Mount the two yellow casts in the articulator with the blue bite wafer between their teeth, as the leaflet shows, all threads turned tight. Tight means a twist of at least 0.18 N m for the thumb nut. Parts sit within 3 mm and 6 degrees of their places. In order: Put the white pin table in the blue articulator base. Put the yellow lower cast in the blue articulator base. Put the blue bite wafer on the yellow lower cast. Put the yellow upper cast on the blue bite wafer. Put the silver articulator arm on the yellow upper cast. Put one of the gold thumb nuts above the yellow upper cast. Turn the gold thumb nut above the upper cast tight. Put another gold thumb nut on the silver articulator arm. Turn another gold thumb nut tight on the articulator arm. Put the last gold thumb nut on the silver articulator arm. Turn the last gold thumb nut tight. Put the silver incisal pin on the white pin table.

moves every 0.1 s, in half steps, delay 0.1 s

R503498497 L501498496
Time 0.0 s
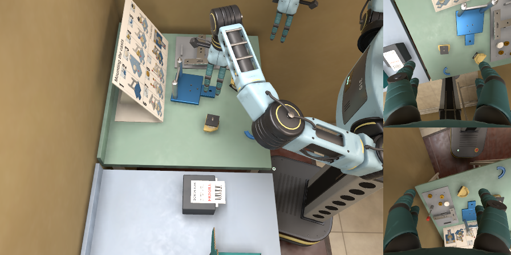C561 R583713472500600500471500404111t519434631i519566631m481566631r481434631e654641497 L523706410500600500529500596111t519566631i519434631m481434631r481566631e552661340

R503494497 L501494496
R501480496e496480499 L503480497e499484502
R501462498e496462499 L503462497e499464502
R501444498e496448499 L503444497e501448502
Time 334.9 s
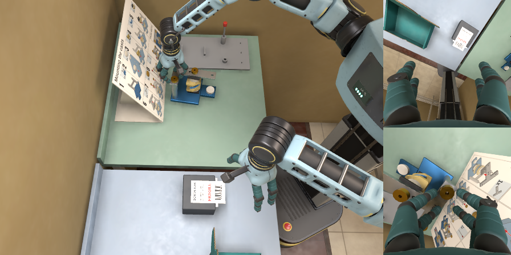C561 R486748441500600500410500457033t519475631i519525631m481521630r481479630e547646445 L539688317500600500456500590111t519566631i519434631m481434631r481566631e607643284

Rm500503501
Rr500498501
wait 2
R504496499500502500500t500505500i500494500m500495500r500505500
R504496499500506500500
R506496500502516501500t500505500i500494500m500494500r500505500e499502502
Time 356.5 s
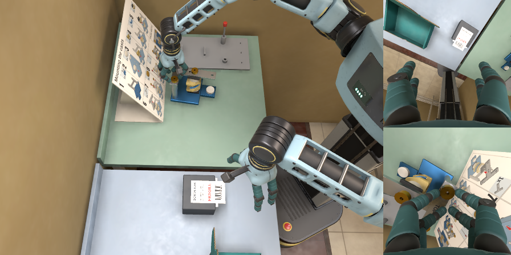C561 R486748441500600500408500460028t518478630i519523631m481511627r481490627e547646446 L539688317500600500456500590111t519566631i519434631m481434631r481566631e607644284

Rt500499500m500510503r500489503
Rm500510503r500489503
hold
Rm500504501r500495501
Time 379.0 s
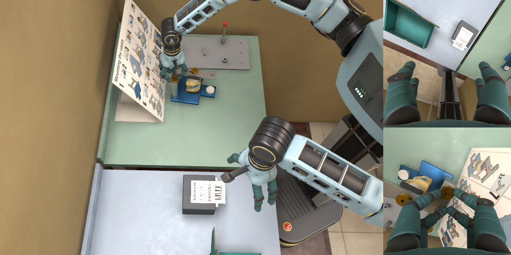C561 R486748441500600500405500469019t518483631i519519631m481506627r481494627e547645444 L539688317500600500456500590111t519566631i519434631m481434631r481566631e607644284

R501496498500490500500t500498500i500502500m500502500r500498500
R501496498499484502500t500496500i500504500m500504500r500496500
R501498498499480502500t500494500i500507500m500510502r500490502
R501498498500482500500t500494500i500505500m500512503r500488503
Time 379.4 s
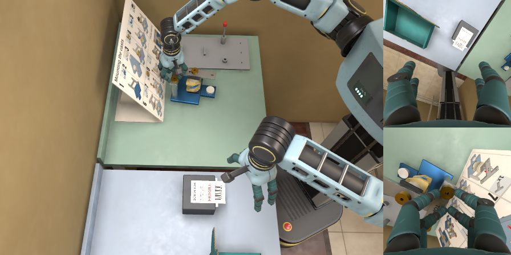C561 R486748441500600500407500462026t518479631i519522631m481509627r481491627e547645445 L539688317500600500456500590111t519566631i519434631m481434631r481566631e607644284

R502498499500488500500t500497500i500501500m500512503r500488503
Rm500509502r500491502
hold
Rr500497501
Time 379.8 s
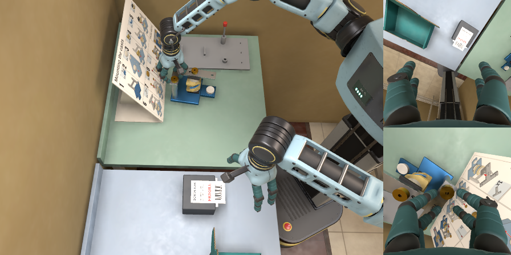C561 R486748441500600500410500456033t518475631i519525631m481520630r481480630e547646445 L538688317500600500456500590111t519566631i519434631m481434631r481566631e607644284

Rt501501500
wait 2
R504498499500502500500t500506499i500494499m500496500r500505500
R504498499500506500500t500506500i500494500
R506498500500516500500r500505500
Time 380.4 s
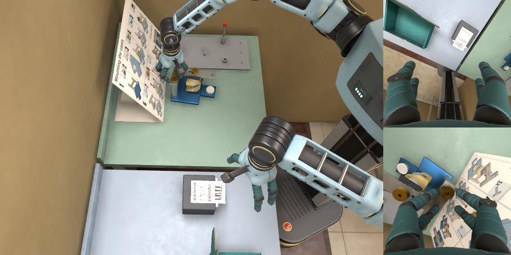C561 R486748441500600500410500457027t519479631i519522631m481522631r481478631e547646445 L538688317500600500456500590111t519566631i519434631m481434631r481566631e607644284

R508498500500524500500t500505500i500498500m500496500r500505500
R506498500500522500500t500500499i500500499m500496501r500505500
R506498500500514500500
R504498499t500503499i500495499m500499500r500502499
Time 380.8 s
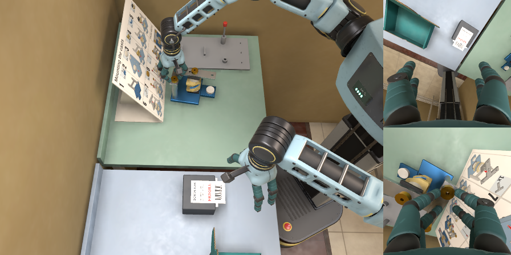C561 R486748441500600500405500468023t519481631i519521631m481517631r481484631e547645445 L539688317500600500456500590111t519566631i519434631m481434631r481566631e607644284

Rt500508498i500489497m500493497r500507497
Rt500512497i500483495m500488495r500512495
Rt500512496i500482493m500487494r500513494
hold
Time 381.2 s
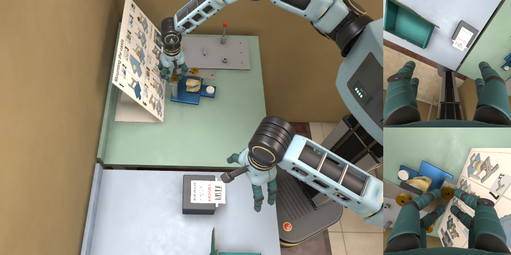C561 R486748441500600500405500469020t519483631i519519631m481512629r481490629e547645444 L538688317500600500456500590111t519566631i519434631m481434631r481566631e607644284

Rr500505498
Rm500496498
Rt500509498i500486496m500497499r500503499
Rt500503499i500495498m500499499r500501499
R502498499500496500500t500499500i500501500m500501500r500499500
R501498498500488500500t500497500i500503500m500503500r500497500
R501498498500482500500t500495500i500505500m500505500r500495500
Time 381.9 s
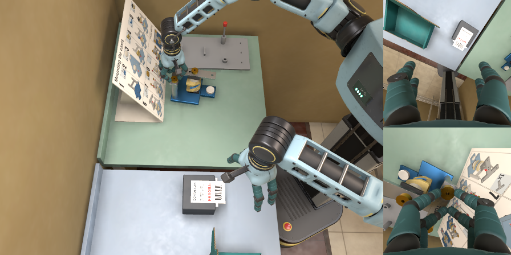C561 R486748441500600500405500468021t519482631i519520631m481508627r481494627e547645444 L539688317500600500456500590111t519566631i519434631m481434631r481566631e607644284

R501498498502480501500t500494500i500506500m500511502r500488502
R501498498500482500500i500503500m500512503r500487503
R501498498500488500500t500498500i500501500m500510503r500488503
R502498499i500499500m500507502
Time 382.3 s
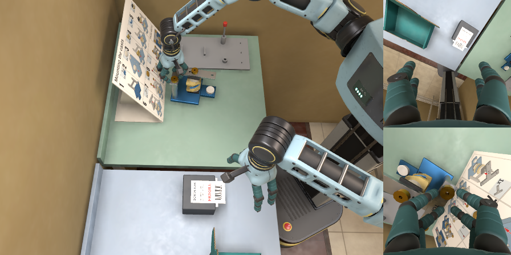C561 R486748441500600500410500457033t519476631i519525631m481518629r481483629e547646445 L538688317500600500456500590111t519566631i519434631m481434631r481566631e607644284

Rr500495501
Rr500497501
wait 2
R504496499499502502500t500505500i500495500m500496500r500504500
R504496499499506502500
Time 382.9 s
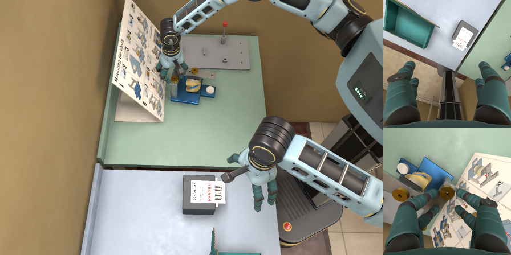C561 R486748441500600500410500456032t519476631i519524631m481523631r481476631e547646445 L539688317500600500456500590111t519566631i519434631m481434631r481566631e607644284

R506496500500516500500t500505500i500495500r500505500
R508496500500524500500t500505500i500495500m500496500r500504500e498502499
R508496500500522500500t500501500i500498500m500496500r500504500e500500500
R506498500500514500500i500500499r500504501e500502500
